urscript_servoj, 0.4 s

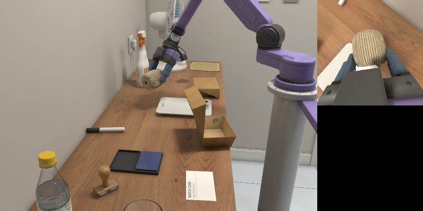R joints 56 -28 42 105 58 41 -127, 491 -200 128, 36 43 -82, 78 -63 1, 71. Camera 289 1056 538, 14 -91 -39, -99 -15 0
servoj([0.9849, -0.4904, 0.7408, 1.8271, 1.0049, 0.7169, -2.2170])
rq_move(64)

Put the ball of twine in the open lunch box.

servoj([0.8939, -0.5596, 0.4699, 2.0502, 0.5129, 0.6895, -1.9953])
rq_move(90)
